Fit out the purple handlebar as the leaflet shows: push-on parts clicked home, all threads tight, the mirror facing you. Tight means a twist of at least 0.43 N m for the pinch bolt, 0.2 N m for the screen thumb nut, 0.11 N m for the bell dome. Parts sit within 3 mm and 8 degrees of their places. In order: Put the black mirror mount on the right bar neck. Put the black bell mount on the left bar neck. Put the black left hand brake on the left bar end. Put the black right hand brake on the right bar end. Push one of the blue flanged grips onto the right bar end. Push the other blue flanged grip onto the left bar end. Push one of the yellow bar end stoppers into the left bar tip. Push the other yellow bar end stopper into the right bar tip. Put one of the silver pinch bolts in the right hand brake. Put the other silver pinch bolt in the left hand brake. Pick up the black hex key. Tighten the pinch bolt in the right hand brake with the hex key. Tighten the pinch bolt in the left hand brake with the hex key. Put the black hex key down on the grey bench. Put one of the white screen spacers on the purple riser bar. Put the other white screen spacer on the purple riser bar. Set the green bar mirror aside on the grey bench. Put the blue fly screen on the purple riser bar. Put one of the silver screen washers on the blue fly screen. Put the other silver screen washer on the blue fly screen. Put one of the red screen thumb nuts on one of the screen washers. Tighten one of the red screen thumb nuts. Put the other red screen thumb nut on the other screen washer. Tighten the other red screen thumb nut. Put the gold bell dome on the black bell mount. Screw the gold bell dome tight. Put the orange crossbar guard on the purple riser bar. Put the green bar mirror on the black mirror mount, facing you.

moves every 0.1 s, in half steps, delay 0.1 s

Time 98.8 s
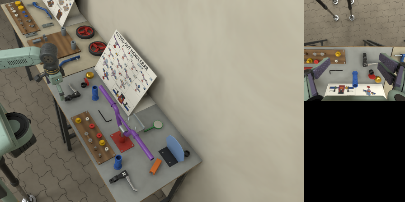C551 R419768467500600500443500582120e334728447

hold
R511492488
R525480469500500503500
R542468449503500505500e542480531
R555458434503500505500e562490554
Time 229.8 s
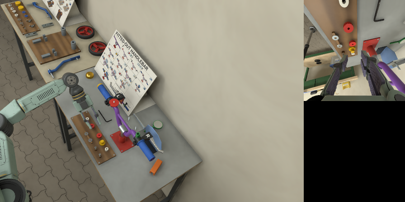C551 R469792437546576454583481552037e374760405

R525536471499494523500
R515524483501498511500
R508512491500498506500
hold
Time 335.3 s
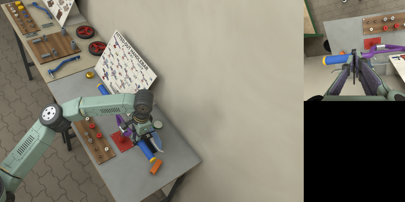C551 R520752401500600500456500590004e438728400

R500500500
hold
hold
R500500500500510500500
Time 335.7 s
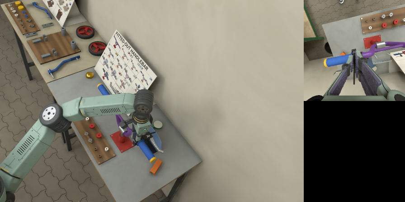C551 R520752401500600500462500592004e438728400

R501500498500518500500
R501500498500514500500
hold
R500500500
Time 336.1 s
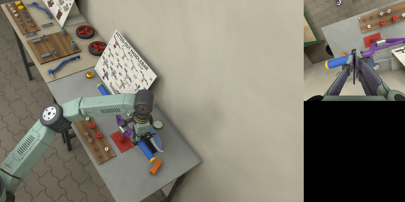C551 R520752401500600500470500595004e438728400

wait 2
R500500500500510500500
R500500500500518500500
hold
R500500500500504500500
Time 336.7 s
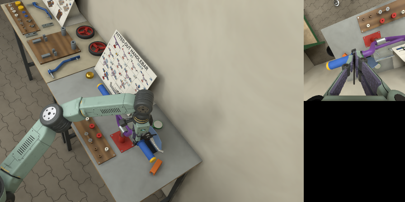C551 R520752400500600500476500597004e438728400

hold
hold
R500500500500510500500
R501500498500518500500
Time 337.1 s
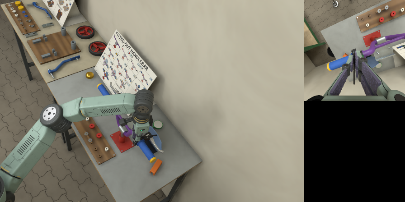C551 R520752400500600500479500598004e438728400

R501500498500514500500
hold
R500500500
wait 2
R500496500500494500500
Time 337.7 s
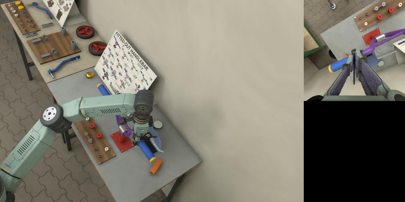C551 R520752400500600500487500599004e439728400

R500492500500482500500
R499490502500444500500
R497492503500404500500
R496498505500386500500
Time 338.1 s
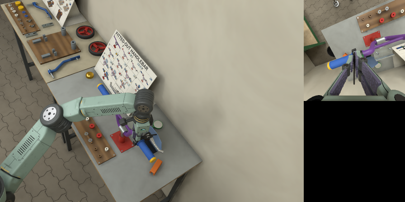C551 R520750400500600500468500595004e439727400

R496500505500384500500
R495500503500380500500
R494500500500382500500
R494500500500380500500
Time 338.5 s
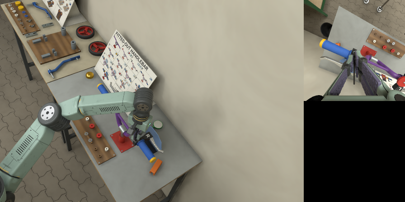C551 R520750401500600500413500548004e437725400

R496498499500384500500
R496500499500384500500
R497500497500380500500
R497500497500382500500
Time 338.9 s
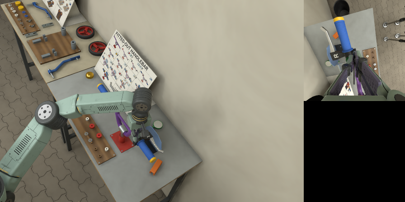C551 R518750401500600500411500454004e435722399

R497498495500380500500
R497500495500382500500
R500500494500384500500
R501500496500382500500
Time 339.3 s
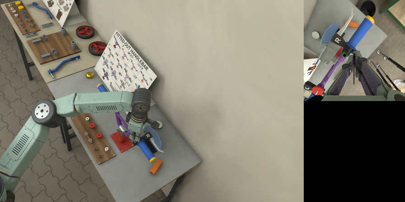C551 R518750400500600500479500402004e433719399

R501498496500382500500
R501498496500380500500e498492496
R504500495500382500500
R505502497500382500500e505500497
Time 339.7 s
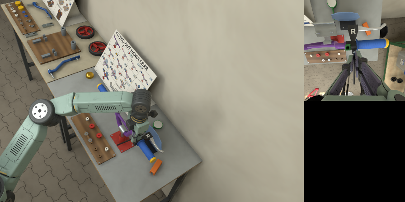C551 R518750399500600500561500421004e432716397

R506500500500384500500e507504498
R504500501500382500500
R504498501500382500500e506502500
R504498501500384500500
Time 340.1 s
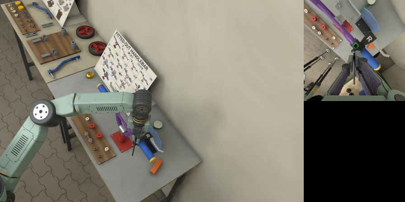C551 R519750399500600500600500496004e433715396

R504502501500390500500
R503500500500428500500
hold
R502500501500496500500
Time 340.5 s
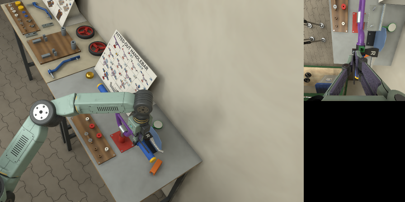C551 R520750399500600500577500563004e433714395

R502502501
R500502500
R498502499
R500504500
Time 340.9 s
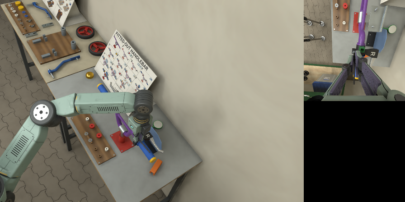C551 R520750399500600500576500565004e433714395

R500506500
R500506500500506500500
R500504500500510500500
hold
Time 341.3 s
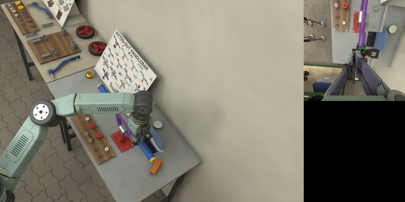C551 R520751399500600500577500563004e433715396

hold
R500502500500510500500
R500502500500518500500
R500502500500514500500
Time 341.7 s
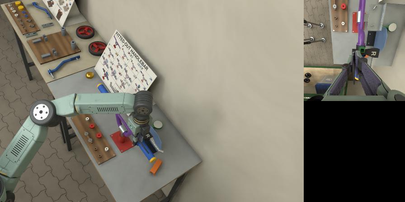C551 R520751399500600500581500559004e433715396

hold
hold
R500502500500510500500
R500502500500518500500
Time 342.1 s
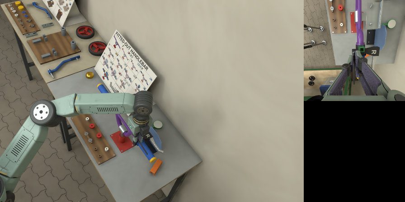C551 R520751399500600500584500554004e433715396

R500502500500514500500
hold
hold
R500502500498510499500e499510507
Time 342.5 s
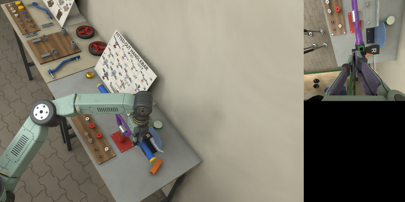C551 R520751399500600500588500547004e433715396

R500502500498518499500
R500502500500514500500
hold
hold
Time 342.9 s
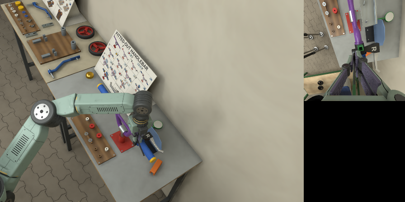C551 R520751399500600500592500539004e433717397

R500500500500510500500
R500500500500518500500
R500500500500514500500
hold
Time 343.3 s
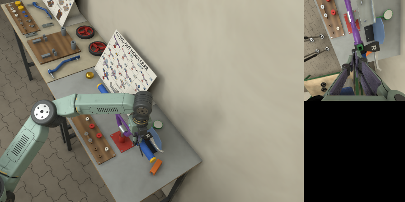C551 R520751399500600500595500532004e433717397

hold
R500500500500508500500
R500500500500518500500
hold
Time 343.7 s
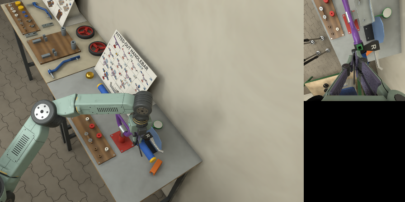C551 R520751399500600500596500528004e433717397

hold
hold
R500500500498510499500
R500500500498520499500
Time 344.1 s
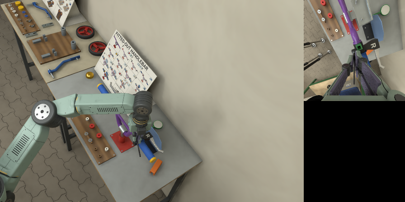C551 R519751399500600500597500522004e433717397

hold
hold
hold
R500500500500510500500
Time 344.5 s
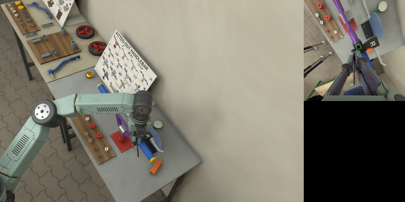C551 R519751399500600500599500514004e433718398

R500500500500518500500
R500500500500514500500
hold
R500500500501502498500
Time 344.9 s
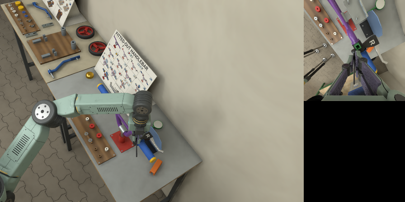C551 R519751399500600500600500505004e434718398

hold
hold
R500500500500510500500
R500500500500518500500
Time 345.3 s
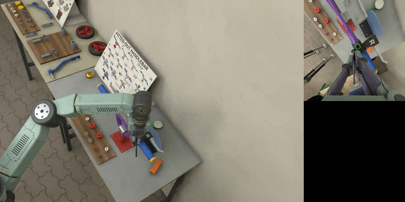C551 R519752399500600500600500504004e433718398

R500500500500514500500
hold
hold
R500500500500510500500
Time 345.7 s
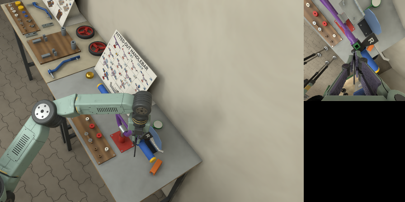C551 R519752399500600500600500496004e433719398

R500500500500518500500
hold
R500500500500504500500
hold
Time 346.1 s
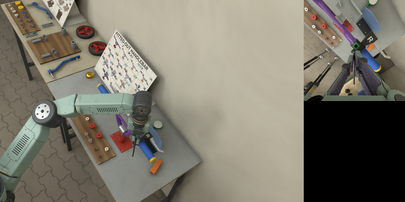C551 R519752399500600500599500488004e433719398

hold
R500500500500510500500
R500500500500518500500
R500500500500514500500
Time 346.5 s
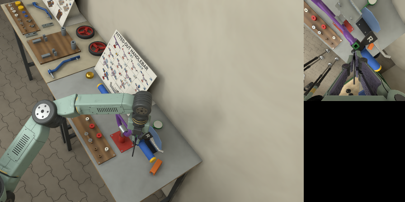C551 R519752399500600500599500486004e433719398

hold
hold
R500500500498510499500
R500500500498518499500
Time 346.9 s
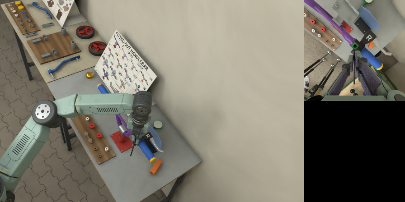C551 R519752399500600500598500478004e434719398

R500500500500514500500
hold
hold
R500500500500510500500
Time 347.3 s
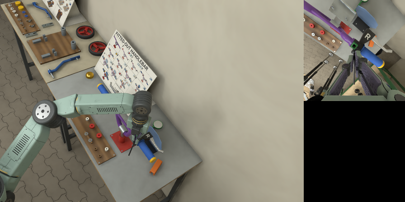C551 R519752399500600500595500470004e434720399

R500500500500518500500
R500500500500514500500
hold
hold
